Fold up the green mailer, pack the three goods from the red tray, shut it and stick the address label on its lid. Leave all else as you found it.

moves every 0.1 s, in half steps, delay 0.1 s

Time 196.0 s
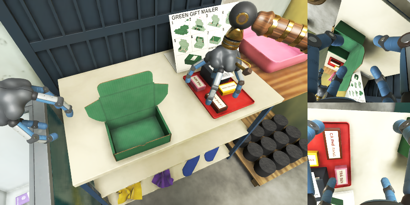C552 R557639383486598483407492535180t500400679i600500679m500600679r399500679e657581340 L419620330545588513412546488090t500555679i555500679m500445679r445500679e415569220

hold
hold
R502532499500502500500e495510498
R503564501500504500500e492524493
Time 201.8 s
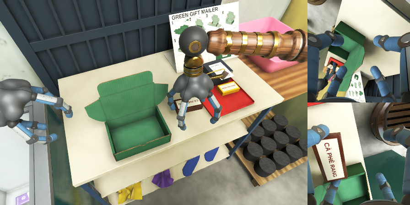C552 R532642351514597482448492415146t500410678i578500679m500576679r417504678e626573350 L419620330545588513412546488090t500555679i555500679m500445679r445500679e415569220

R410500467500490500500e402500497
R408502472e402500493
R408504472e402498488
R408502472e404498483
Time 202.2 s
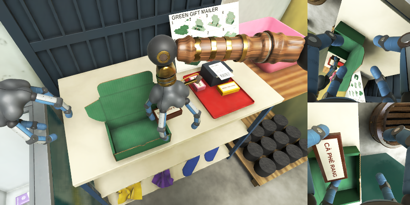C552 R512643343517597483459492409146t500410678i578500679m500576679r417504678e605572350 L418620330545588513412547488090t500555679i555500679m500445679r445500679e415569220

R406502473e404496478
R407502475e404494474
R414502476e411494471
R449500484
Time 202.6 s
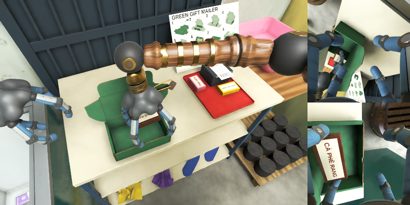C552 R491644337517597483459491409146t500410678i578500679m500576679r417504678e583570345 L418620329545588513412547488090t500555679i555500679m500445679r445500679e415569219

hold
hold
hold
hold
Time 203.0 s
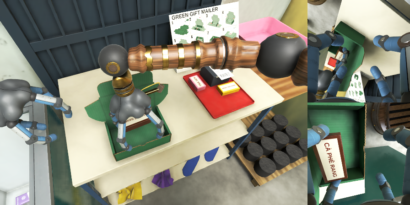C552 R484644335517597484459492409146t500410678i578500679m500576679r417504678e577570343 L418620329545588513412547488090t500555679i555500679m500445679r445500679e415569219

R502498499501500502500
R500514500
R499540503501502502500
R500556504500504500500
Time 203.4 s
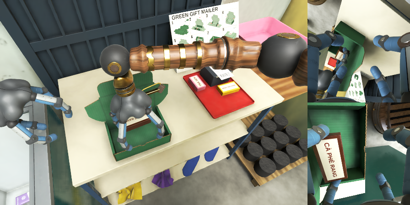C552 R484646335516597484459492409146t500410678i578500679m500576679r417504678e577571343 L418620329545588513412547488090t500555679i555500679m500445679r445500679e415569219

R500554504500504500500
R501546502e488518488
R503536501503502501500e490512492
R503530501e491512491
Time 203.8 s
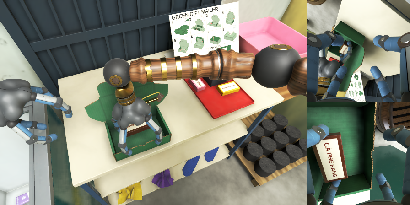C552 R483658336516597483457491410146t500410678i578500679m500576679r417504678e576576340 L418620330545588513412547488090t500555679i555500679m500445679r445500679e415569219

R504526498
R504524498
R502524499
R502518499
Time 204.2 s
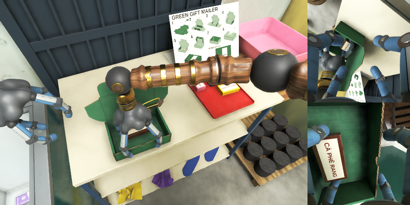C552 R483664336516597483456492410146t500410678i578500679m500576679r417504678e575579339 L418620329545588513412547488090t500555679i555500679m500445679r445500679e415569219

hold
hold
Rt500503500r504497500
Rt500501500r502499500
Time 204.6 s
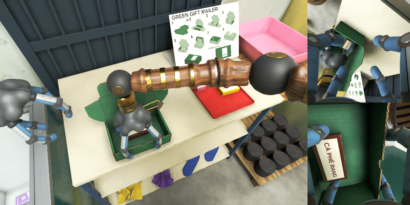C552 R483667336516597484456492410147t500410678i578500679m500576679r417504678e575580338 L418620329545588513412547488090t500555679i555500679m500445679r445500679e415569220

Rt500499500r499500500
Rt500499500i502500500m500502500r499500500
Rt500498500i503500500m500503500r498499500
Rt500498500i504500500m500504500r498499500
Rt500495500i508500500m500508500r494499500
Rt500493500i513500500m500515500r488497500
Rt500493500i514500500m500516500r488497500
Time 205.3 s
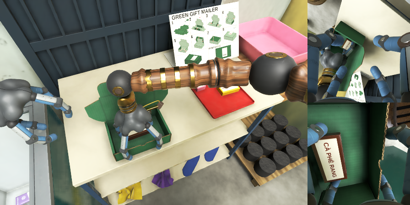C552 R483667336516597484456492410158t500405678i584500679m500582679r413504678e575580338 L418620329545588513412547488090t500555679i555500679m500445679r445500679e415569220

Rt500498501r488496500
Rt500502501r491496500
Ri502500500r492497500
Rr494497500
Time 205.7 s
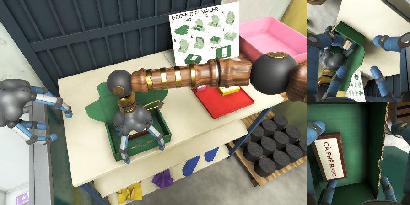C552 R483666336515598484456492410174t500402679i596500679m500596679r402501679e575580338 L419620329545588513412547488090t500555679i555500679m500445679r445500679e415569220

hold
Rr496498499
hold
Rr497499499
R504496500r498499499
R504484500
R503466501r502500500
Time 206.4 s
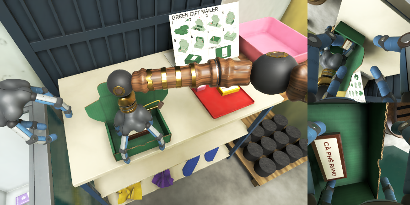C552 R483666336515598484456492410173t500403679i597500679m500596679r399499679e576580338 L418620330545588513412547488090t500555679i555500679m500445679r445500679e415569220

R503454501r504501500
R504466498
Rr503501500
hold
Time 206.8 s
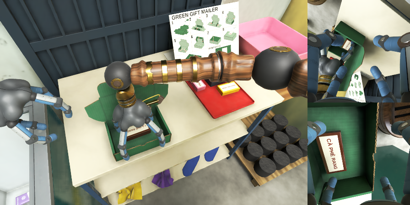C552 R483659336515597484456492410173t500403679i597500679m500596679r402499679e576577340 L418620329545588513412547488090t500555679i555500679m500445679r445500679e415569219

hold
hold
hold
R504498500
hold
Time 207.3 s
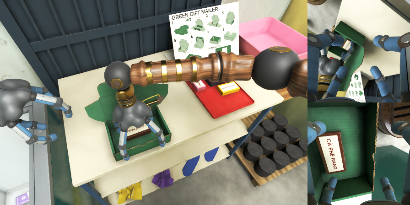C552 R483659336516597484456492410173t500403679i597500679m500596679r403500679e576577340 L418620330545588513412547488090t500555679i555500679m500445679r445500679e415569220

hold
hold
R504454500t500505500i495500500m500495500r506500500e498474510
R512412501t500511500i490500500m500490500e507456519
R542418509i490500500m500496500r506500500e536466525
